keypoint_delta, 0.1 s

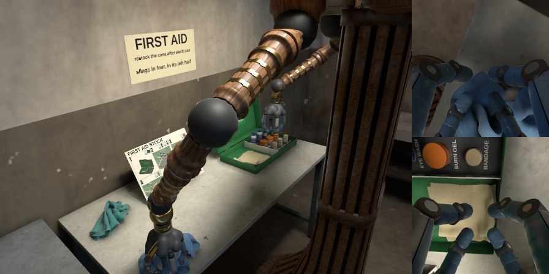R 386 682 1640, -8 100 0, 6 0 -100, 38, tips 0 -29 179, 29 0 179, 0 28 179, -28 0 179. L -177 824 733, -1 100 -5, -89 -3 -46, 40, tips 0 30 178, 29 0 177, 0 -30 178, -30 0 178. Base. Camera 1678, -2 40 92, 100 5 0

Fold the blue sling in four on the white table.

R500500500501500499501500499t500500500i500500500m500500500r500500500 L502520503494499497502500502t500502501i504500502m500498501r497500501 B500500500
